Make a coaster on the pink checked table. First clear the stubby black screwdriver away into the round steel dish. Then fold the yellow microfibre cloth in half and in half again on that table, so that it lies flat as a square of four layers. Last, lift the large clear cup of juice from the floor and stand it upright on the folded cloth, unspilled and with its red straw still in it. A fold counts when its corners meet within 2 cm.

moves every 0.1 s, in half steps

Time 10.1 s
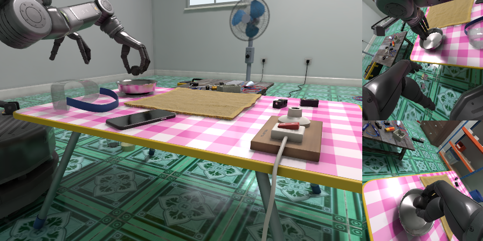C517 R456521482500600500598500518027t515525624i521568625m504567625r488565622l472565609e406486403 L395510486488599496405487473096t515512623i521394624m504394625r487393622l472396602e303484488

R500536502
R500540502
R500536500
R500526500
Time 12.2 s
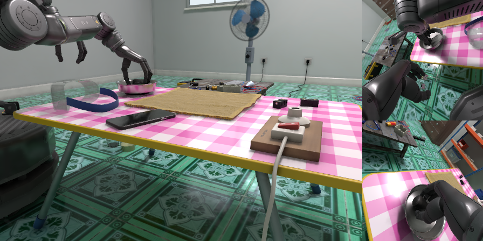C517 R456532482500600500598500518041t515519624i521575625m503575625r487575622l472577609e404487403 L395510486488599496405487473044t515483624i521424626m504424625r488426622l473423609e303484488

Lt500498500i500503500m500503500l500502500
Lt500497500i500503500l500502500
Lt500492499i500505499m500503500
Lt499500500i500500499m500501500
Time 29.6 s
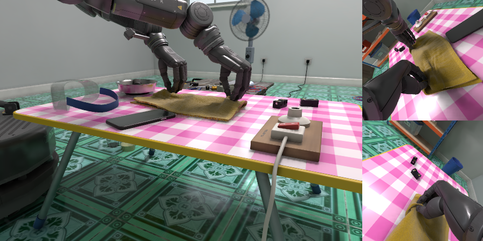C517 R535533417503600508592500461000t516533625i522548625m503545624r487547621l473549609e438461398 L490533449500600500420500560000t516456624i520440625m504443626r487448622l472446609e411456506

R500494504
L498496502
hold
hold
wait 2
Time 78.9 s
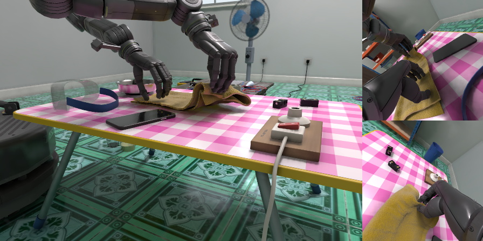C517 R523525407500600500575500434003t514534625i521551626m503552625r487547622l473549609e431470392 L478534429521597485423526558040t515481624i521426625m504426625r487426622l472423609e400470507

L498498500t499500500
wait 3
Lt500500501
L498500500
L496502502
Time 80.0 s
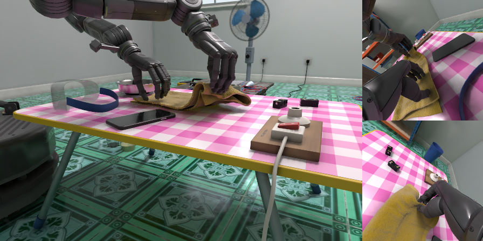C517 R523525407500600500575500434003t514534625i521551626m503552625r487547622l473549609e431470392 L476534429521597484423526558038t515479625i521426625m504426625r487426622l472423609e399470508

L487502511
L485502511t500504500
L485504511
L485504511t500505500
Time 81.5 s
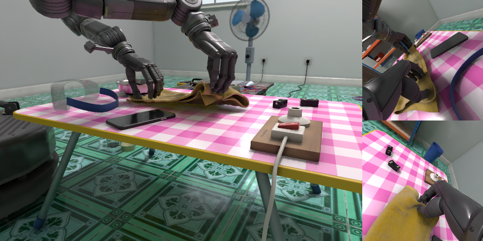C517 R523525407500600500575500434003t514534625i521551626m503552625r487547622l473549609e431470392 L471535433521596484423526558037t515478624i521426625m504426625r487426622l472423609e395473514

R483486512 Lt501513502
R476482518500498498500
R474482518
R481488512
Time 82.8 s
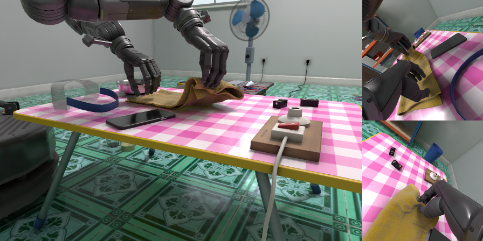C517 R519522411501600500576499435003t514534625i521551626m503552625r487547622l473549609e428473391 L469531434517598488422521559030t515476624i521430625m504431625r487432622l472429609e396472516

L481486508516502522500t500499500i500501500m501500500r500503500l500504500
L483492506516500522500t501489498i500505499m500502499r500504500l500504500
L485494505512500517500t500499500i500500501m500500501r500499500l500499500
L489496505507500511500t500491498i500504499m500503500r500498500
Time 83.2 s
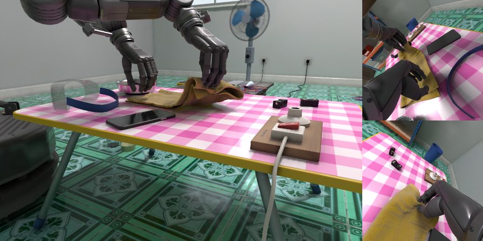C517 R519522411501600500576499435003t514534625i521551626m503552625r487547622l473549609e428473391 L465529436503600498420504560020t516469623i521434625m504433625r487435622l472433609e401467516

Lt499504501i500499500m500500501
Li500499500
Lm500499500
hold
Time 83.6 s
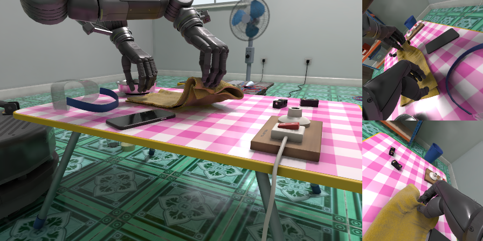C517 R519522411501600500576499435003t514534625i521551626m503552625r487547622l473549609e428473391 L465529436501600499420502561024t515472624i521434625m504433626r487433622l472431609e401466516

L494502499500500498500
L488510501
L484518502498500496500
L484522502
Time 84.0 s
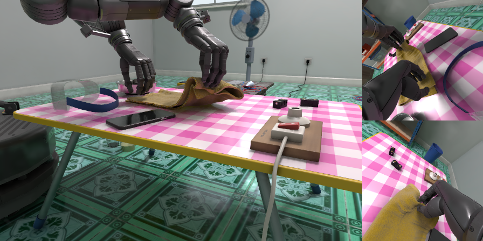C517 R519522411501600500576499435003t514534625i521551626m503552625r487547622l473549609e428473391 L463531436503600499420503561025t515473624i521433625m504433625r487433622l472431609e400468517

L488522503498500498500
L494518501
L498510502
hold
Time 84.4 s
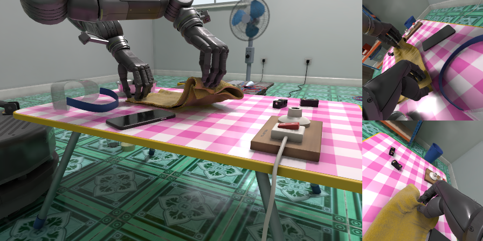C517 R519522411501600500576499435003t514534625i521551626m503552625r487547622l473549609e428473391 L462535437504600498420504560025t515473624i521434625m504433625r487433622l472431609e398470516

hold
L498498500
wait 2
L498500500
hold
L498502500
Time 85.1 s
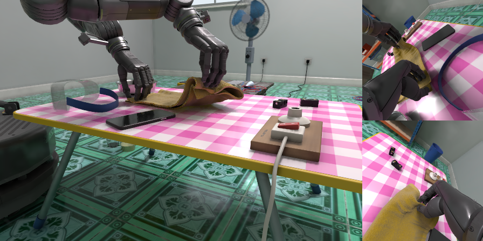C517 R519522411501600500576499435003t514534625i521551626m503552625r487547622l473549609e428473391 L462536437504600498420504560025t515473624i521433625m504433625r487433622l472431609e398470516

L500502502
hold
L498500500
hold
hold
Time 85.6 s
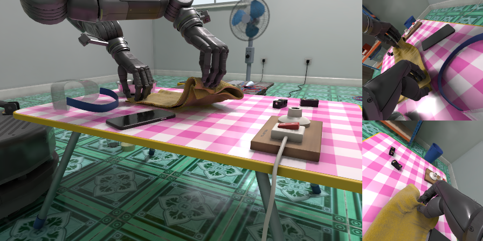C517 R519522411501600500576499435003t514534625i521551626m503552625r487547622l473549609e428473391 L462536437504600498420504560024t515473624i521434625m504433625r487433622l472431609e398470516

L500500500504500504500
L500500500505498509500
Li500499501
L498500502502500504500
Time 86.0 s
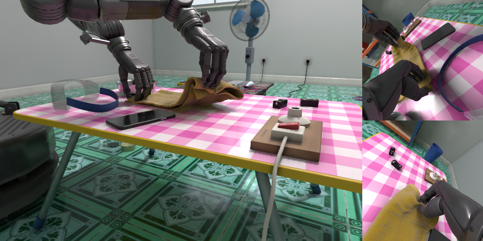C517 R519522411501600500576499435003t514534625i521551626m503552625r487547622l473549609e428473391 L462536436500600500420500560024t515473624i521434625m504433625r487433622l472431609e399469514

Li501499501
hold
Li501498500m499500501
Li500498500
hold
L500502500t500495500i500505500m500505500r500506500l500505500
Lm500506500
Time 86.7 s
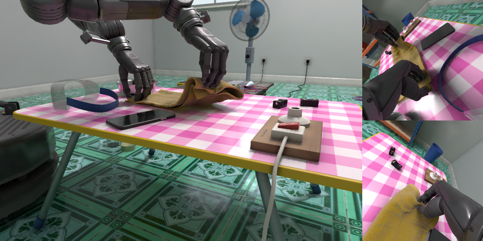C517 R519522411501600500576499435003t514534625i521551626m503552625r487547622l473549609e428473391 L462536436500600500420500560022t515472624i521435626m504434626r487434622l472432609e399469514

L502502500i500505500m500506500r500506500l500505500
L502502500t500496500i500506500m500506500r500506500l501505500
L502502500t500496500i500505500m500506500r500506500l501505500
L502502500t500496500i500506500m500506500r500506500l500505500
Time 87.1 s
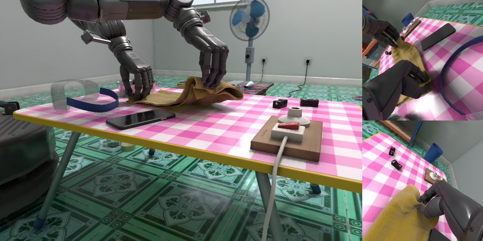C517 R519522411501600500576499435003t514534625i521551626m503552625r487547622l473549609e428473391 L463536436500600500420500560010t515467624i521442626m504442626r487442622l473439609e400469513

L500502500t500495500i500506500m500506500r500506500l500505500
L500502500t500495500i500506500m500506500r500506499l500505500
Lt501494500i500507499m500506500r500506499l500505500
Lt501493499i500507498m500506499r500505500l500505500
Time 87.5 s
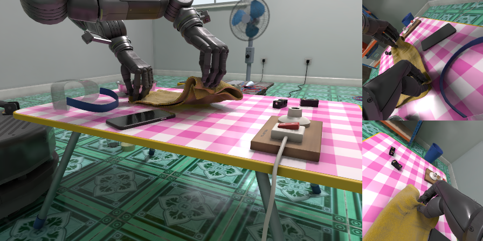C517 R519522411501600500576499435003t514534625i521551626m503552625r487547622l473549609e428473391 L463536435500600500420500560001t514464625i521448626m503448626r487450621l472445609e400468513

Lt501492499l500505500
Lt502489497i499506498m501504498l500504500
Lt503477491i498512495m501507496
L498500504t505467485i498518492m501510495
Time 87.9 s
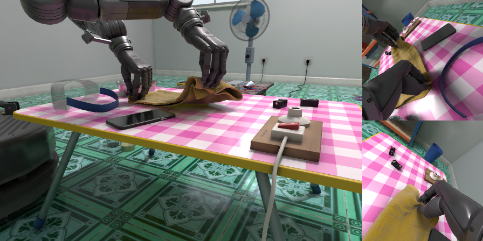C517 R519522411501600500576499435003t514534625i521551626m503552625r487547622l473549609e428473391 L463536435500600500420500560000t514463625i521449626m504450626r487453622l472451609e400468513

R498500502 L496490504t505465483i498519491m501511494
R496506504 L495480508
R493510505 L491472511
R493512505500502500500 L488470517
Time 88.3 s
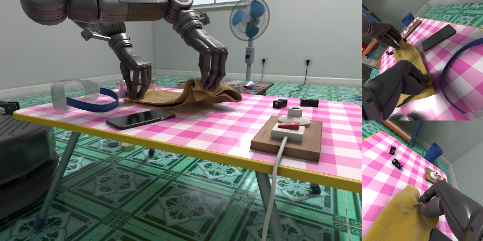C517 R518523412501600500576499435003t514534625i521551626m503552625r487547622l473549609e427473391 L462533436499600500420499560000t514460624i523451625m502450626r487453622l472451609e400468515

R495510506 L484474520m503510495
R495508506 L484482520
R498504504 L488490515
hold
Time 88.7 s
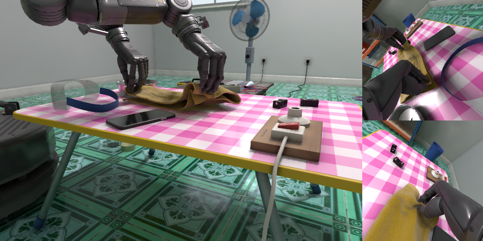C517 R518526413501600500575499434003t514534625i521551626m503552625r487547622l473549609e427474392 L460529440500600500420500560000t514460624i523451625m502451626r487453622l472451609e399467520

hold
L498498500
R498496500
L498502500
L496514498
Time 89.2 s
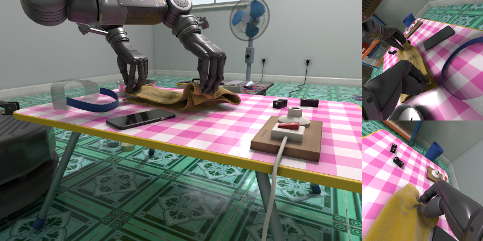C517 R518526413501600500575499434003t514534625i521551626m503552625r487547622l473549609e427473392 L460530440499600500420499560000t514460624i523451625m502451626r487453622l472451609e399467520

L494526495
L495526493e499506488
L496518496
hold
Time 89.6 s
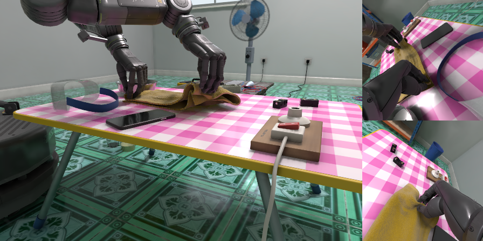C517 R518526413501600500575499434003t514534625i521551626m503552625r487547622l473549609e427474392 L459535439499600500420499560000t514460624i523451625m502451626r487453622l472451609e398469518

hold
hold
L496498502t505470486i496517492m503509495r500499500l500499500
L496498504t503483493i498506497m502501497r500493500l499494501
L493498505t502503499i499492500m501490500r500488501l499487501
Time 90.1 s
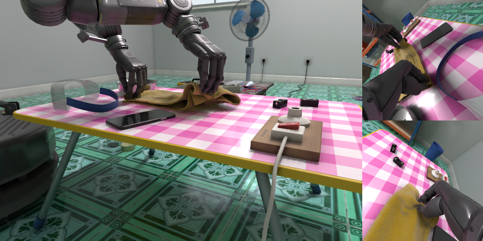C517 R518526413501600500575499434003t514534625i521551626m503552625r487547622l473549609e427474392 L459535439499600500420499560000t514459624i522449626m503448626r487449622l471447610e398469519

L491498507t501512500i499489499m501486499r500487500l500486500
L489498507t502515501i499485500m502487500r501491499l501489499
L489498507i499488500m501492500r500492499l502494499
L489496507t500504500i499495500r500495500l501496500
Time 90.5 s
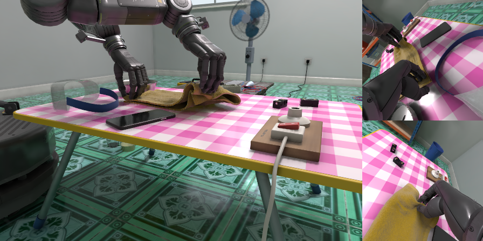C517 R518526413501600500575499434003t514534625i521551626m503552625r487547622l473549609e427474392 L457535441499600500420499560024t515473624i521433625m504434625r487436621l473434609e397470520

L489496507
L489496509t500499500m500501500
L487498511
L485496513
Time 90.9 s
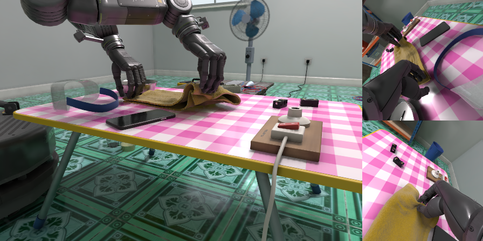C517 R518526413501600500575499434003t514534625i521551626m503552625r487547622l473549609e427474392 L455535442499600500420499560023t515472624i521434625m504434625r487434622l473432610e395470523

L483496512
L485494511
L489490507
L496474502
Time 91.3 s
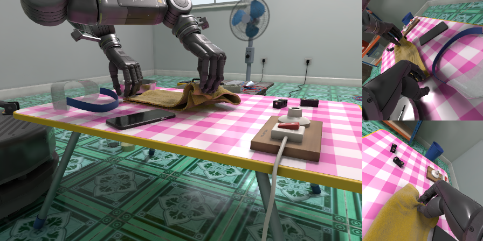C517 R518526413501600500575499434003t514534625i521551626m503552625r487547622l473549609e427474392 L452534444499600500420499560023t515472624i521434625m504434625r487434622l473432610e394470525

L502458498
L509446493
L515444489e527476495
L515454487502500500500e525478492
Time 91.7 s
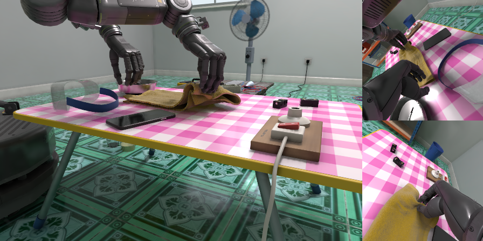C517 R518526413501600500575499434003t514534625i521551626m503552625r487547622l473549609e427474392 L455524443499600500420499560023t515472624i521434625m504434625r487434622l473432610e396467526

L513468489e519484490
L505484492e509494493
Le504498498
hold
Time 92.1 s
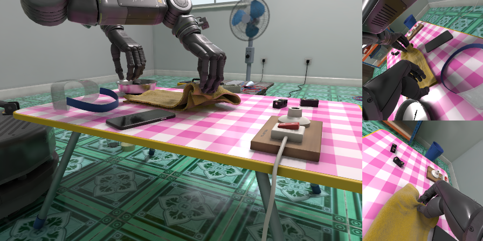C517 R517526413501600500575499434003t514534625i521551626m503552625r487547622l473549609e427474392 L456521441499600501420499560023t515472624i521434625m504434625r487434622l473432610e399465525

hold
hold
L497486512
L494472523
L490448541
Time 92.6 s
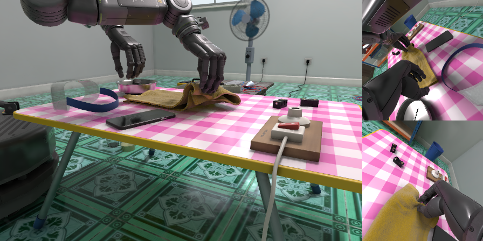C517 R518526413501600500575499434003t514534625i521551626m503552625r487547622l473549609e427474392 L456520443499600501420499560023t515472624i521434625m504434625r487434622l473432610e399464527

R498494502 L484434557
R491480505 L480428576500498500500
R483464510498500500500 L477436590500496500500e471460586
R470446517 L474450602500492500500e459462588
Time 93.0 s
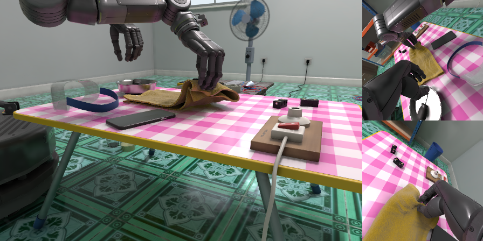C517 R516523413501600500575499434003t514534625i521551626m503552625r487547622l473549609e426474392 L452506457500600501419499559023t515472624i521434625m504434625r487434622l473432610e395458541

R459434526 L471466610500488500500e443468589
R444438535500498502500 L471482614500486500500e431474584
R438448542500496502500e482516498 L470490616500484500500e424474579
R429470545500496502500 L470494616500484500500e420470572
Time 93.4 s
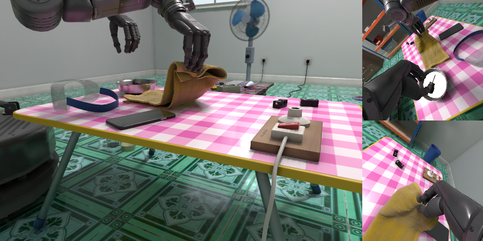C517 R506511420501600499576499435003t514534625i521551626m503552625r487547622l473549609e422477391 L446501480500600501414500551023t515472624i521434625m504434625r487434622l473432610e382452558

R427486547500496502500 L470496616500484502500e419466566
R425506549502496502500 L470496616500486500500e416460560
R427524549502494502500 L470496616500484500500e416458554
R433544544500496500500 L470496616500484500500e417454548
